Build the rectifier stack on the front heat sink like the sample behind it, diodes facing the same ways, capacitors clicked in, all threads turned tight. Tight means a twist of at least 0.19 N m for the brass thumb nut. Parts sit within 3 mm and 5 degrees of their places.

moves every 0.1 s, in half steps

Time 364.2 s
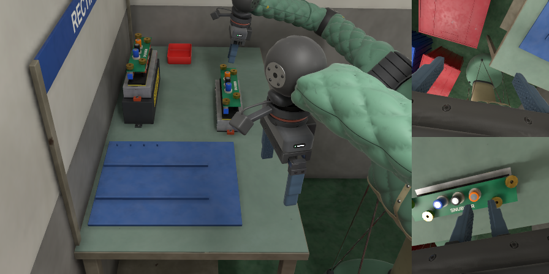C538 R523673594485599500498500600026e622669666 L534628393500600500478500598110e620593303

R500450562500500489500
R499462554501500491500
R500470545502500493500
R499472543502500493500
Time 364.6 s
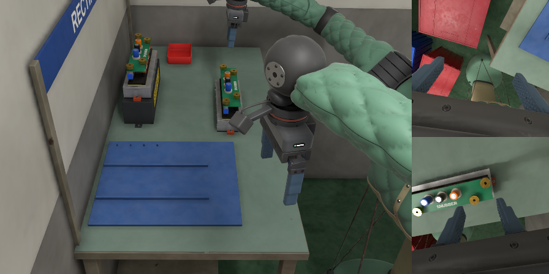C538 R522665607491600499498500600051e622668666 L534628394500600500478500598110e620593303

R499472541502500493500
R500474534500500496500e501470502
R501478525500500496500e503464503
R502480523500500496500e503462503
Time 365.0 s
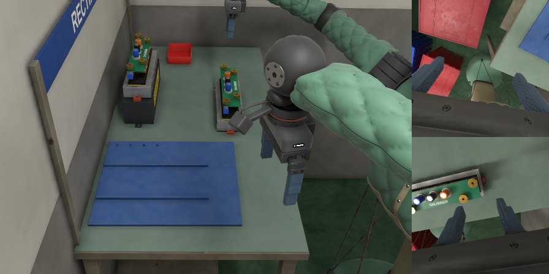C538 R522660614496600500498500600051e623664666 L534628394500600500478500598110e620593303

R502480521501500497500e503466503
R502480521501500497500e503468503
R502480521500500496500e500468500 Le493498503
R503480518e500470500 Le494498502
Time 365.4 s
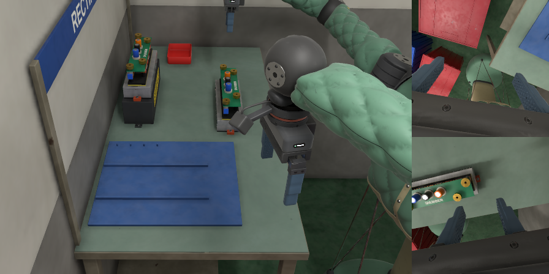C538 R521656619499600500498500600051e625657667 L534628394500600500478500598110e621593303

R503482514e499476498
R504486509e497482499 Le491496505
R503492503500500500500
hold
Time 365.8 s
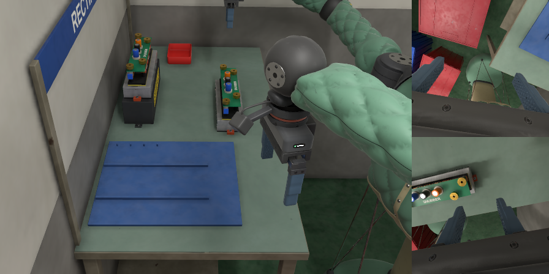C538 R521654621500600500498500600051e626654667 L534629393500600500478500598110e621592303

hold
hold
hold
hold
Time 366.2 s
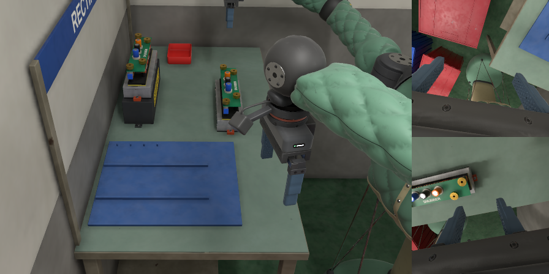C538 R521654621500600500498500600051e626654667 L534628394500600500478500598110e621592303

hold
hold
hold
hold
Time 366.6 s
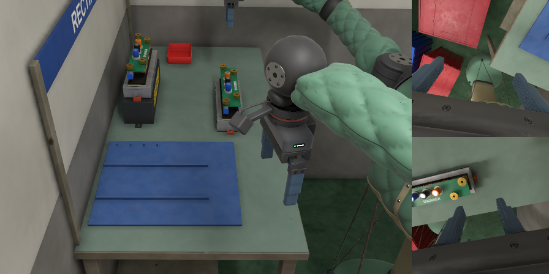C538 R521654621500600500498500600051e626654667 L534628394500600500478500598110e621592303

done
